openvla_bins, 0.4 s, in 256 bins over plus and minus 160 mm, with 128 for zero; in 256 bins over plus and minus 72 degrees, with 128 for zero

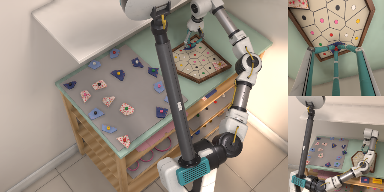R 250 -278 1899, -5 50 86, -97 -22 7, 11, tips 0 -10 199, 10 6 199, -11 7 199. Base. Camera 1445, 0 -58 -81

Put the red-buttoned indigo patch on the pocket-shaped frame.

149 103 151 127 140 144 0 128 128 128 128 128 128 128 128 128 128 128 128
